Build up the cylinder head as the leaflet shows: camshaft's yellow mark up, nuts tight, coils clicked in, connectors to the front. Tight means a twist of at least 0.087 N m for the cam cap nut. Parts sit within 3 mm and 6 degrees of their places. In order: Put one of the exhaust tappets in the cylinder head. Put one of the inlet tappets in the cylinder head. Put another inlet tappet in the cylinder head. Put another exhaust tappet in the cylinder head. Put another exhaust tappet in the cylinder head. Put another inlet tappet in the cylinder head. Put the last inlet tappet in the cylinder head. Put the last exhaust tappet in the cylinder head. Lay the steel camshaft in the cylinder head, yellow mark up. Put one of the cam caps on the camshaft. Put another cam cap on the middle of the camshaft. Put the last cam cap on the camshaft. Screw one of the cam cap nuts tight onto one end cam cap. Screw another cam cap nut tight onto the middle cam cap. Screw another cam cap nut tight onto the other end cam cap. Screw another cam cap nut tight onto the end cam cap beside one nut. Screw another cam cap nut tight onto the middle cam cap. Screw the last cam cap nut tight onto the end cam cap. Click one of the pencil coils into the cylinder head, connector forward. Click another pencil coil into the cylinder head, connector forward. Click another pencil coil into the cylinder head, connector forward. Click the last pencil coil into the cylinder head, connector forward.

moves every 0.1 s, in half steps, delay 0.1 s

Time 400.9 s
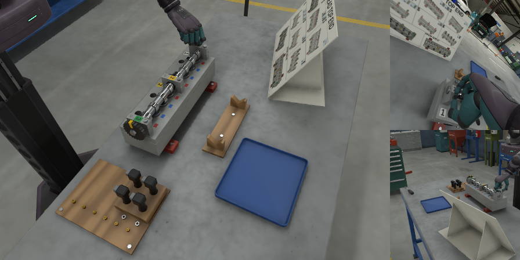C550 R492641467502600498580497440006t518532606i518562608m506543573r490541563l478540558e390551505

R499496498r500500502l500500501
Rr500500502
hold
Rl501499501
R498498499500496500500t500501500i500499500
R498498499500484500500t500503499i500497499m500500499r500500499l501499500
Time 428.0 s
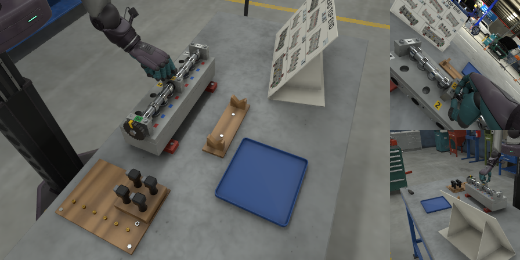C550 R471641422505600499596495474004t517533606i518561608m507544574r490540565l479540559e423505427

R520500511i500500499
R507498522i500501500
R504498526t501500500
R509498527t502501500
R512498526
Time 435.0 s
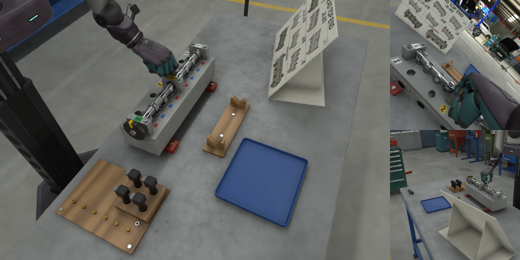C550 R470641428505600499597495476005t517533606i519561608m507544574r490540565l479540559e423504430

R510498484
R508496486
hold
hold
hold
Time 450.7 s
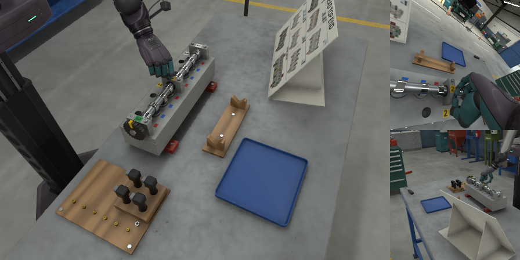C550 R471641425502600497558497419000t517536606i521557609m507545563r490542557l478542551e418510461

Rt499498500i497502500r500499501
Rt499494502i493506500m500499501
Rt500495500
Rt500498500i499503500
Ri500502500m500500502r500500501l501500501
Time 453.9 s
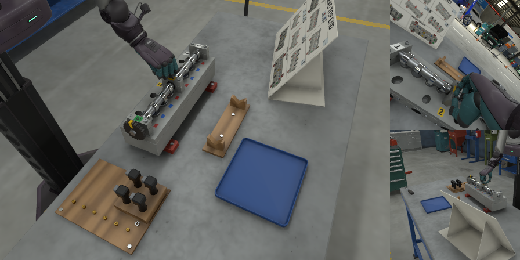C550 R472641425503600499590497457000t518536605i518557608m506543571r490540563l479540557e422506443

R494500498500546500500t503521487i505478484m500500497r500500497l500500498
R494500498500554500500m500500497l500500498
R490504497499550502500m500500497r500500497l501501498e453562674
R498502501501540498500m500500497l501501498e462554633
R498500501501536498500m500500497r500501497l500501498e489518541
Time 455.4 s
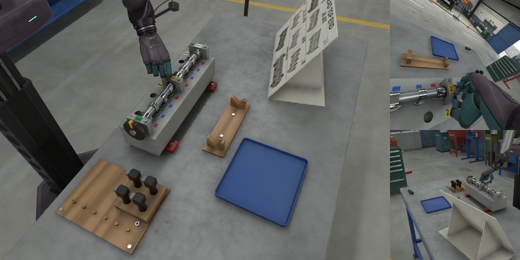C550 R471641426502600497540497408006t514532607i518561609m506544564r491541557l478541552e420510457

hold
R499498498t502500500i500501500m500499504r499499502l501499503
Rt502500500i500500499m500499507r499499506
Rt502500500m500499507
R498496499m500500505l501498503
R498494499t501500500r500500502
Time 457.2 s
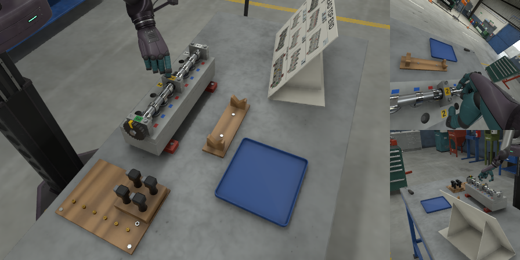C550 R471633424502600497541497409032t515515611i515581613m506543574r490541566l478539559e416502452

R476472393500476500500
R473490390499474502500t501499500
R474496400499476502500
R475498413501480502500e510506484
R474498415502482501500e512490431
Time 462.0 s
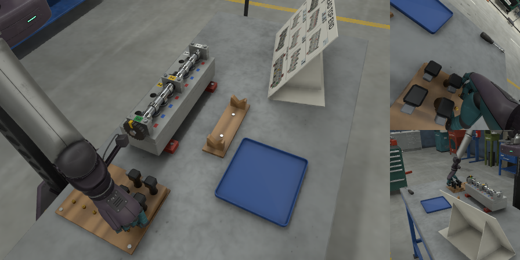C550 R450669326476596517579529447036t515511612i515583613m506543574r490541566l478539559e401536357

hold
hold
hold
R498498499
R496498499
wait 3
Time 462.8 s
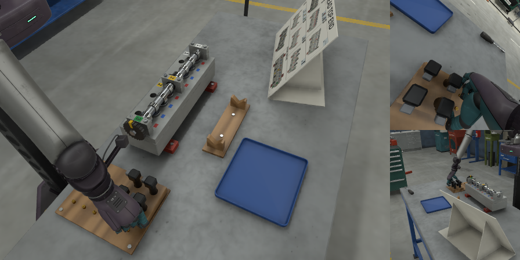C550 R450669325476596517579529447036t515511612i515583613m506543574r490541566l478539559e401536356

hold
R499502502
R499506502
hold
R499504502
R498502501
R498502501
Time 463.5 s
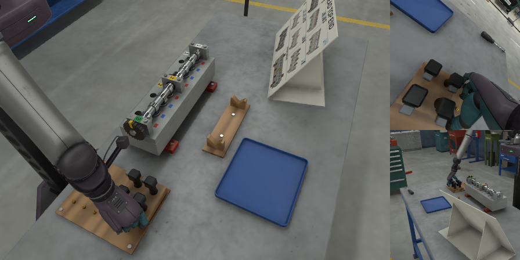C550 R450670326476596517579529447036t515511612i515582613m506543574r490541566l478539559e401537356

R498502499
R498504501
R498504501
R498498501
R498498501
Ri500501501
Ri499501501
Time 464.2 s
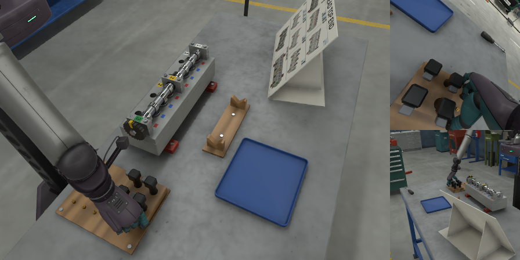C550 R450670325476596516579529447036t515511612i515582613m506543574r490541566l478539559e401537356

hold
Ri499501501
hold
R497500495
R490500483
R485500471
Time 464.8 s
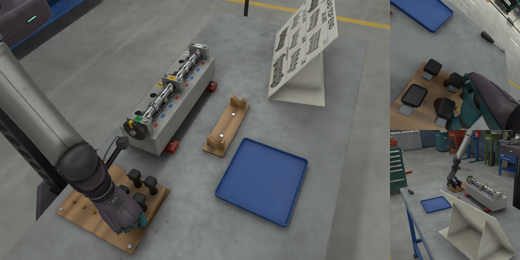C550 R450670325476596516579529447036t515511612i515581614m506543574r490541566l478539559e401538356

R482500464
R481500462i500502500
R482500464
R487492470t501510494i502491494
R494476482500496500500t502512494i502489494
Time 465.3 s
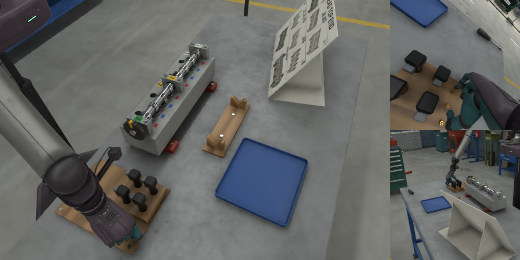C550 R446670317476596517579529447033t516514611i515580612m506543574r490541566l478539559e395540352

R503468490499490496500i502490495
R505474495496478491500t501510499i501494499
R507490498496468484500i501495500
R508498494494462482500i500495500
R510504492495462480500t500499499i500495500
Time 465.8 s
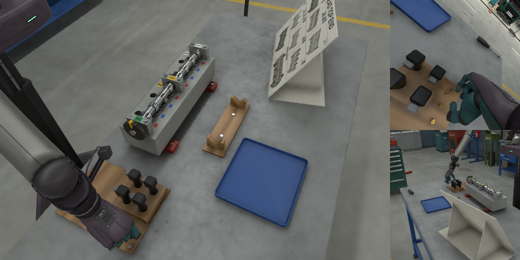C550 R448667315480597511589522460011t517529607i518567608m506543574r490541566l478539559e386541347

R510504492495462480500t500499499
R510506492495460480500t500501500
R510506492495460480500t500499500
R511506490495462480500t501503499i501495498m500500499r500500499l501500499
R510506492496464483500t500501500i500499500m500501500r500499500l501500500
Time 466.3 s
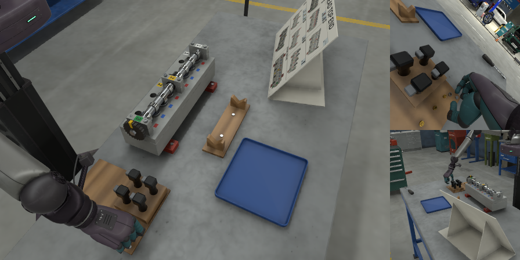C550 R451668312493600502599507490008t518529606i518562607m506543573r490541566l479539559e369555340

R508504494496470484500t500504499i500497499m500501499r500500499l500500499
R505504495497478489500t500500501i500502501m500500501r500500501l500500501
R502502499498486491500m500500501
R502500501499492496500
hold
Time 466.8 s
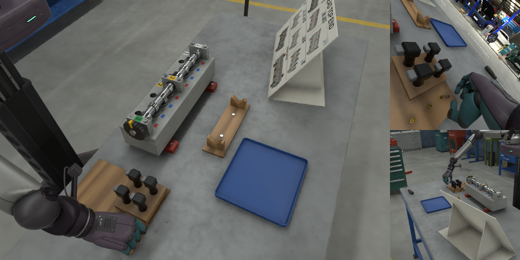C550 R453669311500600500600500503008t518530607i518563608m506544574r490540566l479539560e362565340

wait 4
R499498504
hold
R499498504
R499498504
hold
hold
hold
R502516509500504500500
R506532516500506500500
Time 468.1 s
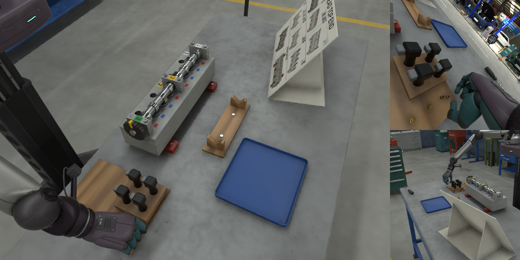C550 R453669311500600500600500503008t518530607i518563608m506544574r490540566l479539560e363565340

R506540516500506500500
R503536511
R500522506
R499510504
hold
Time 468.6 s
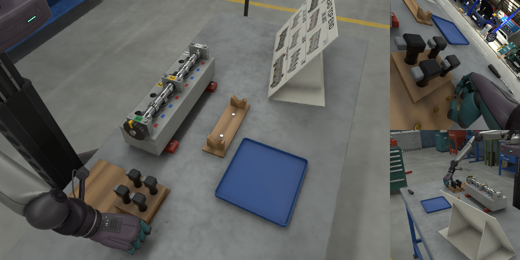C550 R454676313500600500600500500008t518530607i518563607m506544574r490540566l479539560e364569341

Rt500505500i500495501
hold
Ri500495500
Rt500502500i501495500
Ri501495500
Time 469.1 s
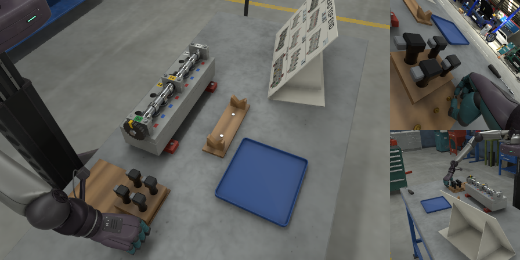C550 R454676313500600500600500500001t518535607i518558608m506544574r490540566l479539560e364569341

Rt500498499i500499499
Rt500501498i500498498m500500498r500500498l500500498
Rm500500497r500500497
R498500501t500504498i500497499m500500497r500500497l501500497
Rm500500497r500500497
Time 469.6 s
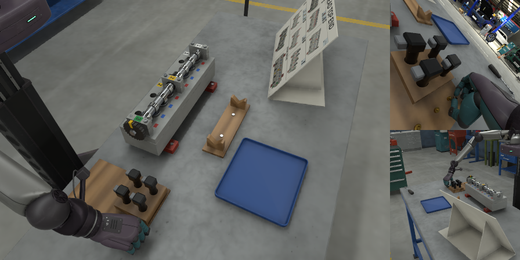C550 R454676313500600500600500500000t518535605i519556607m506544571r490540564l479539558e364569341

Rm500500497r500500497l501500498
Rt501503499m500500497r500500497l500500498
Rm500500497r500500497l500500498
Rm500500497r500500497l500500498
hold
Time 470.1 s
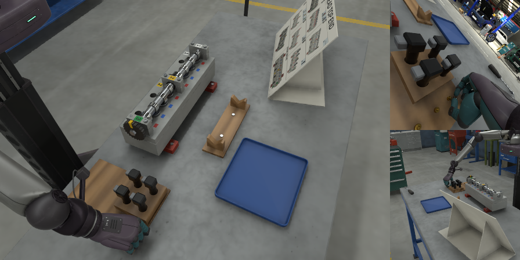C550 R454676313500600500600500500000t518535605i519556607m507544567r490540560l479540554e364569341

R499486502m500501498r500501498l500501498
R499462502
R499428502
R498396501t500503499i501496499r499502499l500501500
R498378506
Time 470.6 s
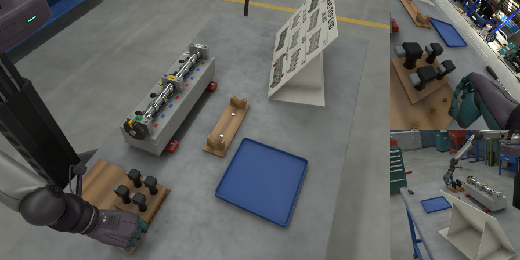C550 R454667313500600500600500500001t518535606i519556607m507545565r490541557l479541552e363561340

R497370512
R498376532500502500500
R495388561500504500500
R493404589500506500500
R491418605502506501500
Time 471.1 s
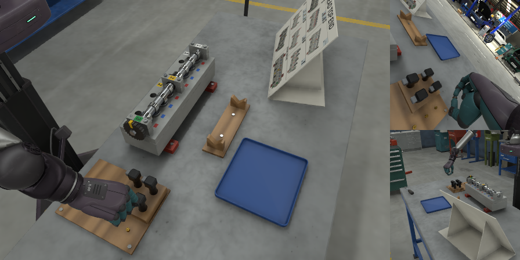C550 R453642321500600499600500498001t518535606i519556608m507545565r490542557l478541552e360535342

R491430615502506501500
R491442622502506501500
R494454628500506500500
R493468632500506500500
R494482635500506500500
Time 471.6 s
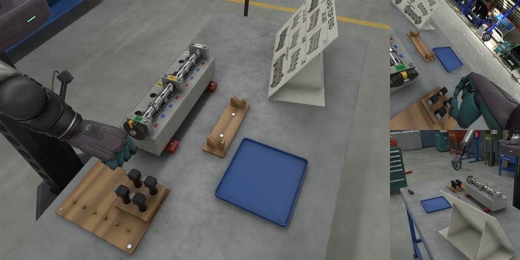C550 R452629350501600500600499493001t518535606i519556608m507545565r490542557l478541552e367511353

R494496635
R495504633500504500500
R495508631499504502500
R495514616499506502500
R494522594
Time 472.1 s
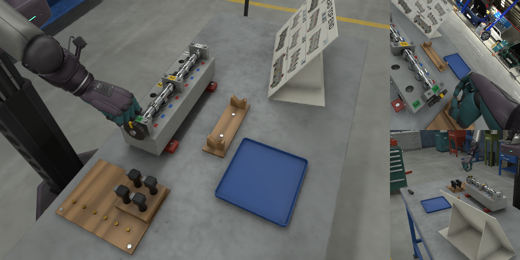C550 R451630375500600500599500490001t518535606i519556608m507545565r490542557l478541552e384500368

R496532563
R497542534
R498538516
R497524505
R498508501
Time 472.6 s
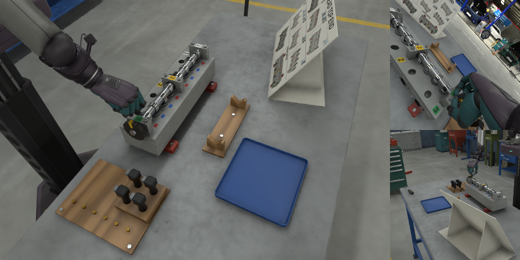C550 R451638383500600500599500489001t518535606i519556608m507545565r490542557l478541552e394504370

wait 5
R498500499
hold
hold
R498500499
R498504499
R498508499
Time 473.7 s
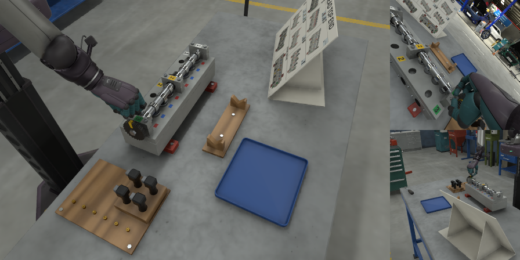C550 R451638383500600500599500489001t518535606i519556608m507545565r490542557l478541552e394504370

R498512499
R498512499
R498510499
R498506499
R498508501t501503500i500495497
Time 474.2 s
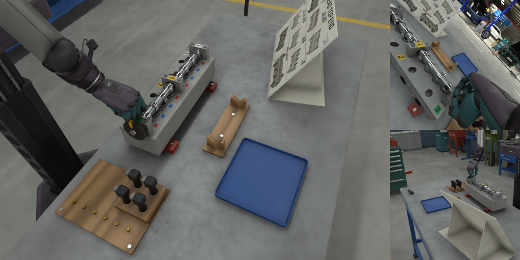C550 R451640383500600500599500489000t518535605i519556608m507545565r490542557l478541552e395506369

hold
hold
hold
hold
hold
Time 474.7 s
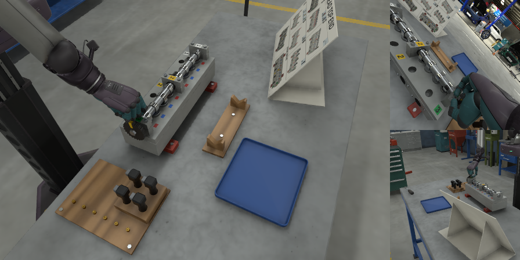C550 R451641383500600500599500489001t518534607i519556607m507545565r490542557l478541552e396507369

Rt501503499i501497499
Rt500501500i500499500
Rt500499500i500501500
Rt500496501i500503500
Ri500503500
Rt500499500
Ri499502500m500499502r500500502l500500502
Rt499502499i499502500m500499505r500498503
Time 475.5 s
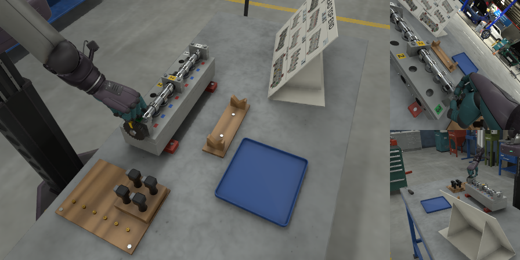C550 R451641383500600500599500489006t518531607i519559607m507544565r490542558l478541553e396507369

R496498501501500498500m500500506r500497504l501497503
R486500515500500494500m500500506r500499503l501498503
R477500525499500489500m500500502r500500502l500500503
R479500517499500489500m500500502r500500502l500500503
R490500497m500500502r500500502
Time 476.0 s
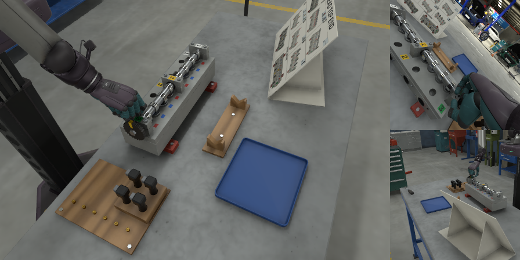C550 R449641386504600499599496489005t517532606i518561608m507544572r490540563l478540557e395509367

R497498481r500500502
R498500475i500499500r500500502l501500501
R491500471r500500502
R491500473i500498500
R509500482502502501500
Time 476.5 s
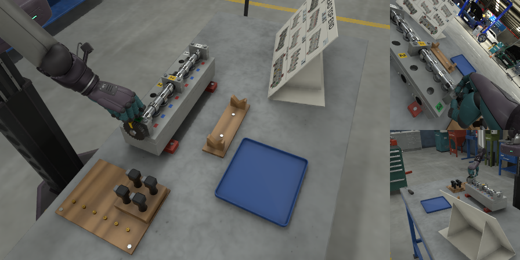C550 R449642382505600499599495489006t517532606i518564609m507544574r490540566l479539559e392509364

R531498492i500496499
R534498503i500498499
R518498511
R503500519i500501500
R500498525
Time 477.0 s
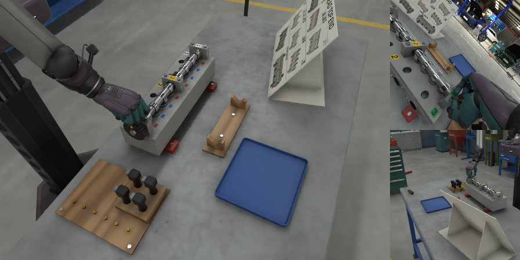C550 R453641381505600500599495488005t515532607i518560608m507544574r490540566l479539559e394510366

R505500530t503502499
R506498533
R489498526
R467498514t502503499
R462498496t500501500
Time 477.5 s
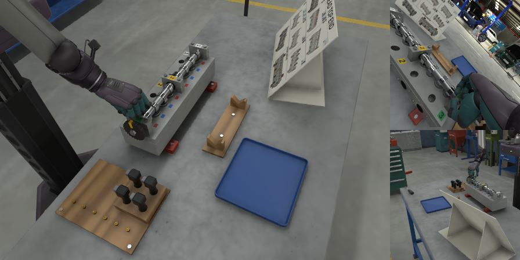C550 R452641387505600500599495489004t518533606i518561608m507544574r490540566l479539559e396509368

R475498483t499500500
R492500475t499499500
R498500475
R493500471
R491500473
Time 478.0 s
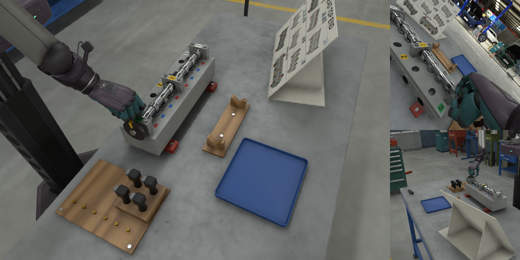C550 R449641383505600499599495489006t518533606i518564609m507544574r490540566l479539559e393509365

R509500482i500496499
R533498492
R534498503i500498499
R519498513
R503500521i500501500
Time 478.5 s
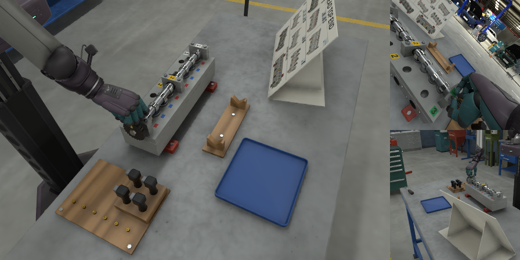C550 R453641381505600500599495488005t517532606i518560607m507544574r490540566l479539559e394509366

R499500527t501501500
R505500530
R507498531
R489498526t504502499
R467498514
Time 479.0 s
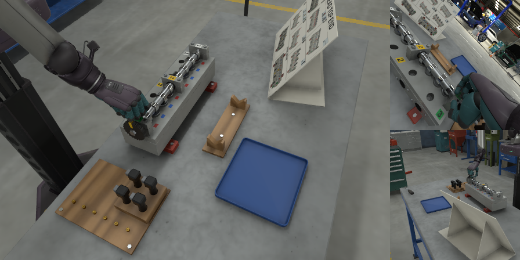C550 R453641386505600500599495489005t518532607i518561608m507544574r490540566l479539559e397509368

R462498496t501501499
R476498481t499500500
R492500475
R496500474
R493500471
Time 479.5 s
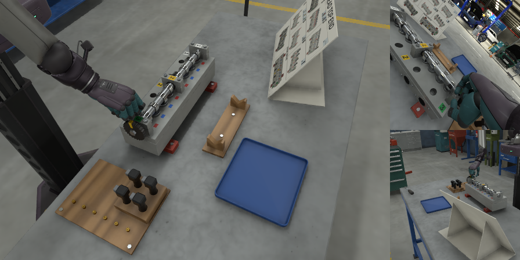C550 R449641384505600499599495489005t518533606i518563608m507544574r490540566l479539559e394509366

R490500475i500497499
R511500482
R533498492i500496499
R534498505
R519498513i500500501
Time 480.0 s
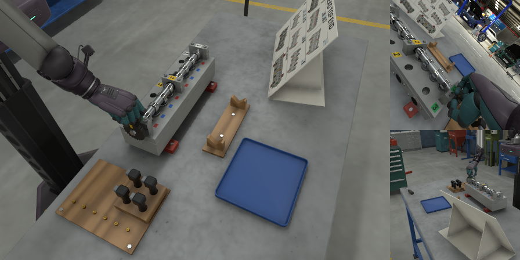C550 R453641381505600500599495488005t517532606i518560608m507544574r490540566l479539559e394509366

R503500521i500501500
R500500525
R505500530
R509498529t503502499
R500498515t504502499
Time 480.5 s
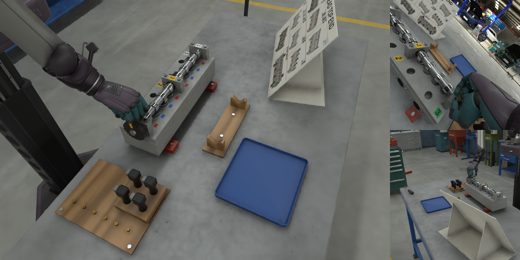C550 R453641385505600500599495489006t517532607i518561608m507544574r490540566l479539559e397509368

R486496492
R478496482t501502499
hold
hold
Rt499500500
